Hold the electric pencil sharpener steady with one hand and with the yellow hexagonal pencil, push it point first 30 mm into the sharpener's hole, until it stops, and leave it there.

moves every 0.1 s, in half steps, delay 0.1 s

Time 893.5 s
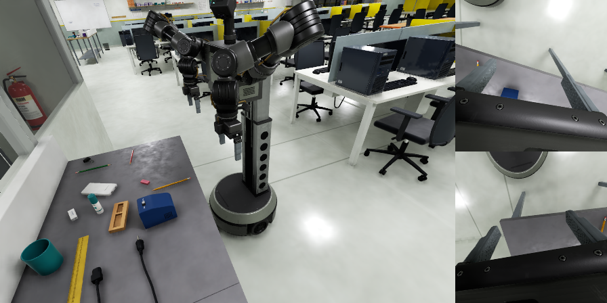C535 R451612520500600500545500411110e412514560 L496608410500600500545500410110e552515424

hold
B500500502
B500500508
B500500517
B500500526
L504500500 B500500533
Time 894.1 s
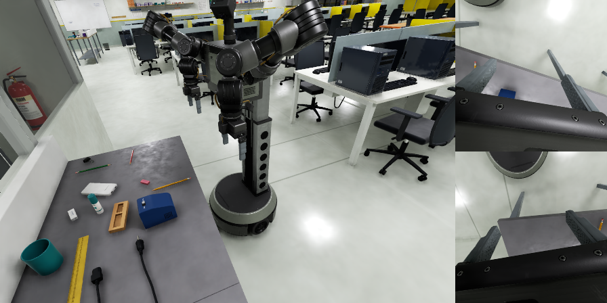C535 R452612518500600500548500412110e412514558 L501608410500600500548500412110e555515425

B500500540
B500500548
B500500555
R502500501 L502500501 B500500560
B500500566
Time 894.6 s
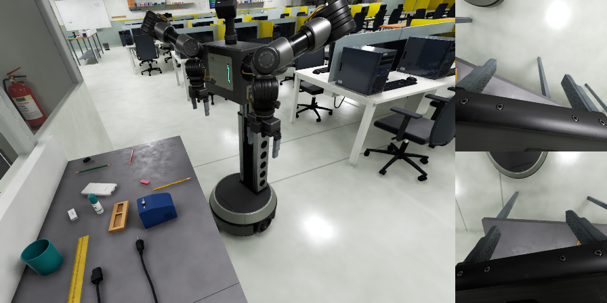C535 R461612508500600500562500422110e415514542 L529608410500600500562500422110e578515433

B500500571
B500500575
L502498501 B500500579
B500500581
B500500582
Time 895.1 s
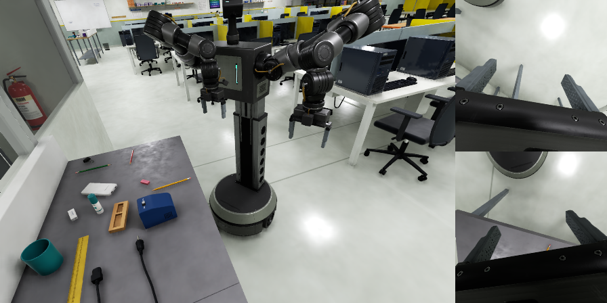C535 R480612496500600500581500442110e425514516 L572608420500600500581500442110e612515455

B500500583
L499500502 B500500584
B500500583
B500500582
B500500578
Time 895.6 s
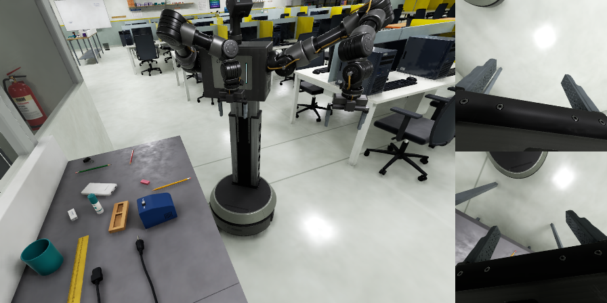C535 R504612489500600500595500470110e446514491 L615608445500600500595500469110e641515491

B500500575
B500500572
B500500566
B500500560
L498498499 B500500554
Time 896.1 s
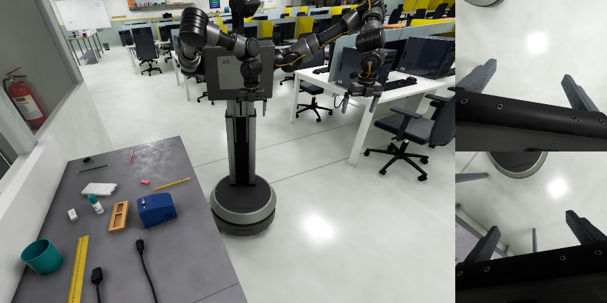C535 R525612489500600500600500496110e469514475 L644608477500600500600500496110e658515529

L496498499 B500500548
B500500540
B500500533
B500500526
L499500497 B500500517
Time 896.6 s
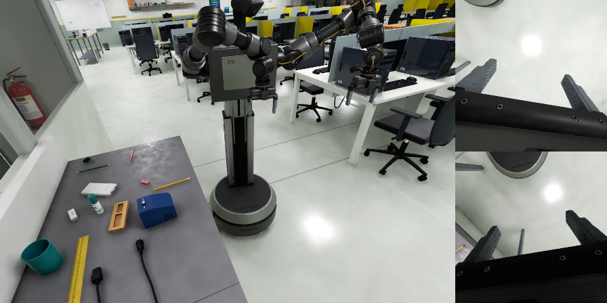C535 R537612492500600500599500512110e485514469 L656608498500600500599500512110e662515554

R496500499 L497500497 B500500508
hold
hold
hold
hold
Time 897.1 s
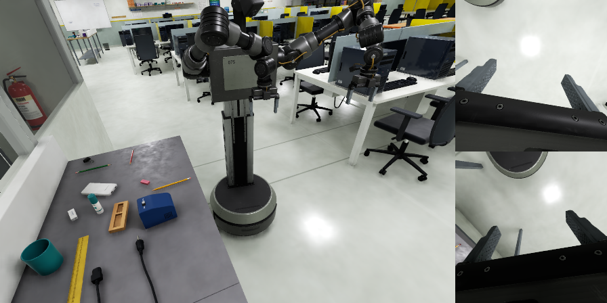C535 R538612492500600500599500514110e488514468 L657608501500600500599500514110e662515558

R498500499500500500460 L500502500499500504500
R485504490498506499500 L493506497497500518500
R466508478496512499500 L483512494495502536500
R443514465494520500500 L475516486488506560500
R429518456491526501500 L472512479478510573500
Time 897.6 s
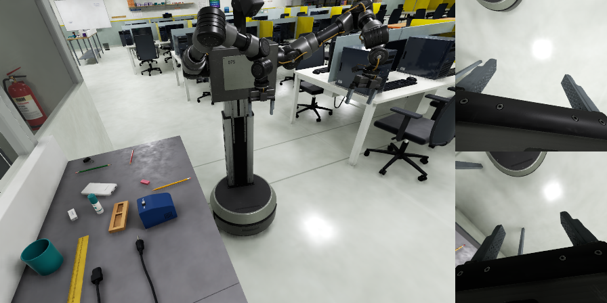C535 R534613490501600498600500509086e485515467 L655610500482598498598518513110e665519560

R421520450491530501500 L474506473468512578500
R417520447489532500500 L477498472461514575500
R412522445489534502500 L477490470451518571500
R411522447489534502500e438504483 L477484470444520568500
R411522447490532503500e437506485 L475482469438520562500
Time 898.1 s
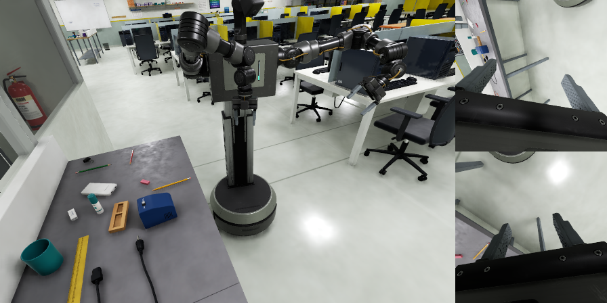C535 R513619477498599490598500481070e470517460 L649610493424562478565574485110e674545567

R413520447490532503500e437508486 L473482470436520555500e509606486
R422518453490530503500 L462480470439520543500e504604474
R428516458492526503500 L455482472444518534500
R430516458492524505500 L441480471444520528500
R422518453492528505500 L418482469440528522500
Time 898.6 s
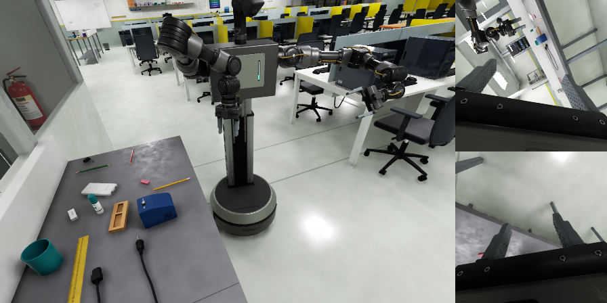C535 R492624465492598483590500456070e454519457 L640605486404512475525573436110e675569563

R416520451492532505500 L399482468439534515500
R416520451492532505500 L393484472447534505500
R418520451492530505500e447516499 L393492478456532498500
R419518454491528507500e451514500 L394498487459534491500
R421518455493528508500e451518500 L389502494458538486500
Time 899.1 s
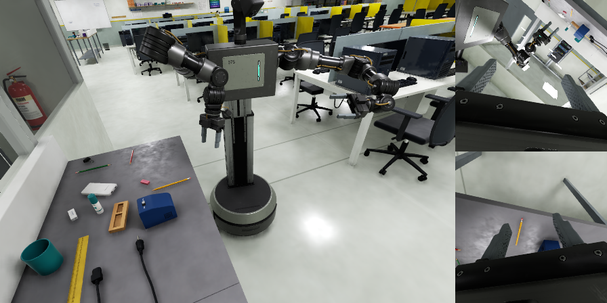C535 R471629453482596480575500434070e439524455 L614602480400497503496536407110e674579548

R419526454493530508500e451526499 L379510497454544480500
R415534453493532508500 L370520499448552474500e466468369
R421548455493532508500 L371528500445556470500e452458364
R430560460493532508500 L375534502442558467500
R448570474495530509500 L380540499440558466500
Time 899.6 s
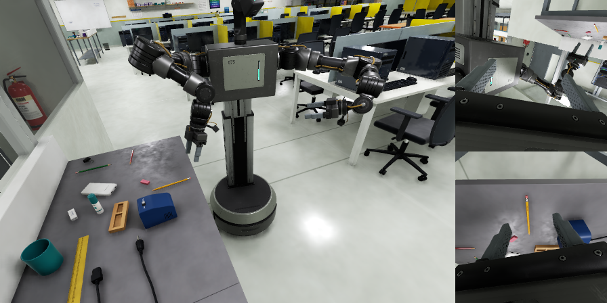C535 R453636443471594481557500417070e427532455 L586605480410521537462501407110e666573519

R469572486495526509500 L387544493440560466500
R490560494496516505500 L394548487439560468500
R499542497 L398546482441558469500
R499522502500502500500 L396546480441558471500
L391548477441560471500e338434402
